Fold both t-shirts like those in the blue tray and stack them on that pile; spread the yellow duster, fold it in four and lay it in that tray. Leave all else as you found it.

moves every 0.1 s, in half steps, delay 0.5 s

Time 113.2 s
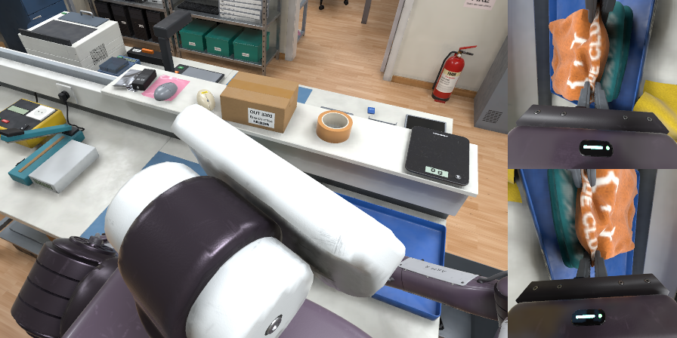C546 R561725383514576564531435570007e596623296 L534725395550574546469565430007e426656340

R495504488e494500507 L494504490
R497504489 L496504491
R498502493 L496502491
R500502494
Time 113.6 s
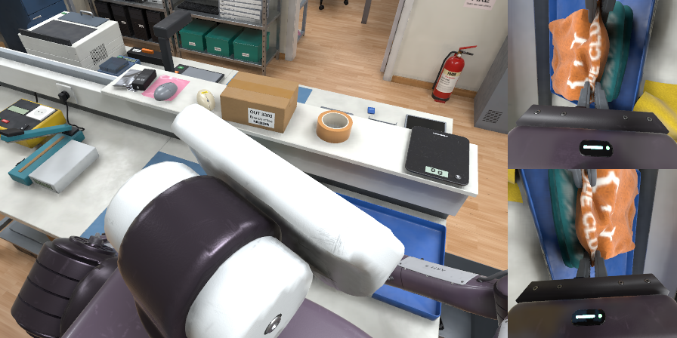C546 R561725383514576563530436571007e596623296 L534725395550574546469565430007e426656340

hold
R499498498
hold
hold
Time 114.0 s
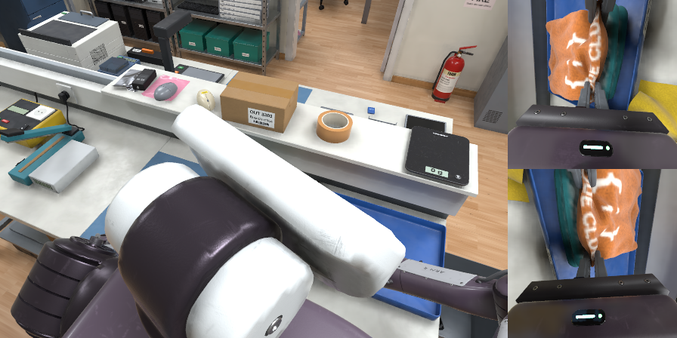C546 R560726381514576563530436571007e596623297 L534726393550574546469564430007e426656339

hold
R500498498500500500510 L499498498500500500509
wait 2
R499498498
hold
R499498498500500500497
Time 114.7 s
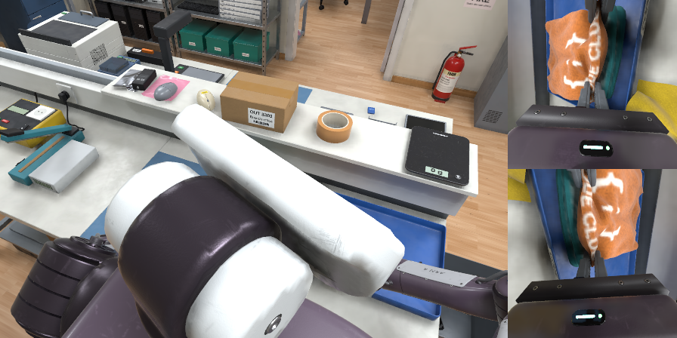C546 R560727381514576563530436571007e596623296 L533726393550574546469564430007e425656339

hold
hold
hold
hold
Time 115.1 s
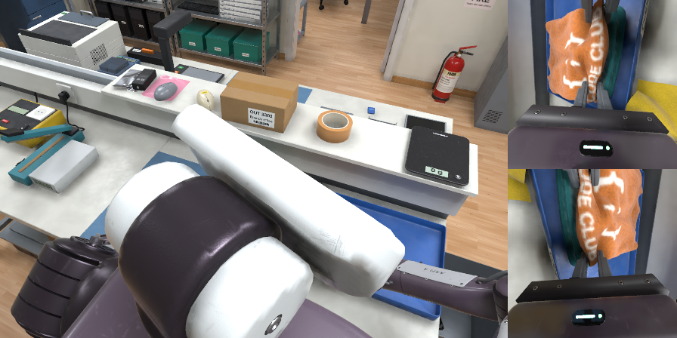C546 R560726381514576563530436571017e596623296 L533726393550574546469564430016e425656339

R500498498502500500512 L500498498500500500510
L500496498
L499496498
R499496498
hold
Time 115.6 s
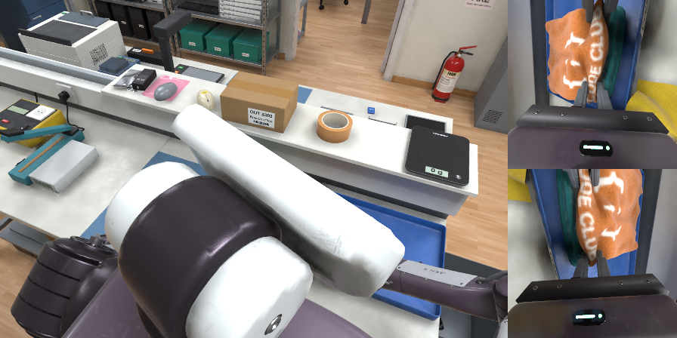C546 R560726381514576563530436571014e596623296 L533726393550574546469564430016e425656339

hold
hold
hold
hold
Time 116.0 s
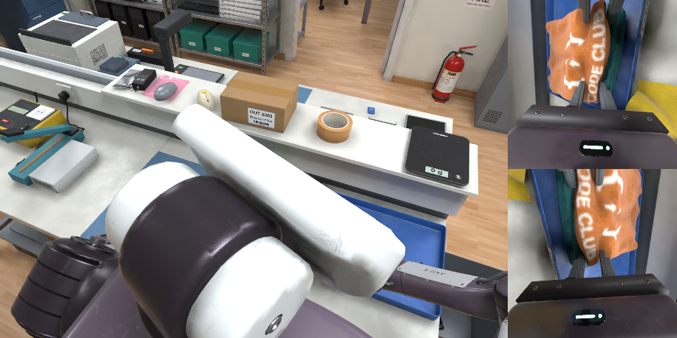C546 R560726381514576564530436570026e596623296 L533726392550574546469564430026e425656339

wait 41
R499498498500500500507 L500498498500500500506
R499498496 L499496498
R497496495500500500512 L497494495500500500512
R496490491 L496492491
R495486486500500500510 L495488486500500498507
R494484482 L492484482
R490482481 L491480479500500500500
R489478477498500500500 L489476477500500502500
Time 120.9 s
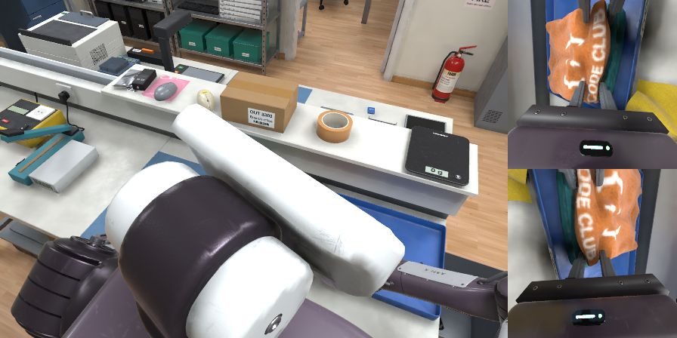C546 R560726380514576563530436570026e596623296 L533726392550574545469564430028e425656339

R489474472496500501503 L489474472498500501503
R489468472 L489470472496500501500
R488464474496502501500 L488466474495500503500
R489456477493500502500e512480493 L489456479495500503500
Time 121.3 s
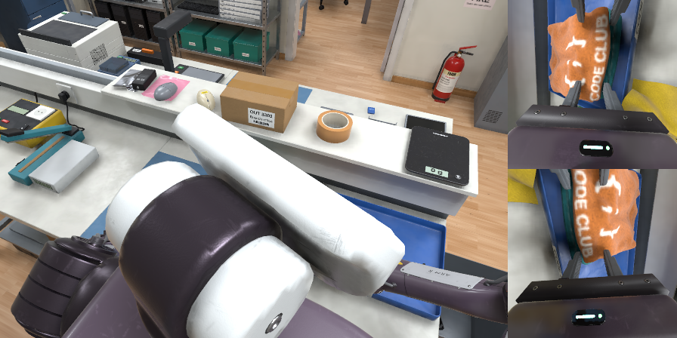C546 R559723378514576563530436570042e598621295 L532723389550573545469564430042e422656338

R490448481493500504504 L493448480493500502504
R492438483493500504500 L494438482491500504500
R492432482491500504500 L494432482490500506500
R494428484489500503500e509470498 L494428482490500506500e525504508
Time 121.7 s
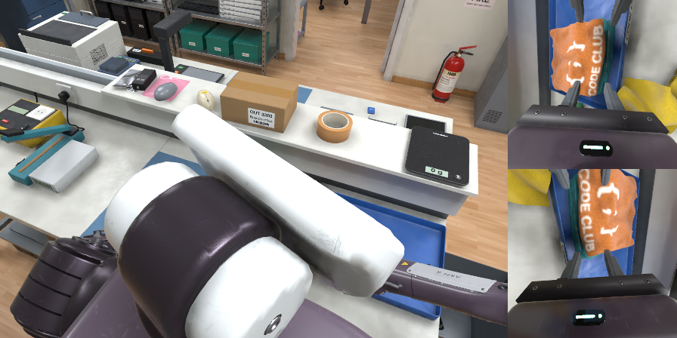C546 R557718373513577562531437572045e601619292 L530718385550575544469563429045e418655337

R493432486489500503500e503468505 L494430484489500503500e534504511
R494442490491502504500e502472507 L494440490491500504500
R496454493493502502500 L498454493493500504500
R499474496496500501500 L499474496
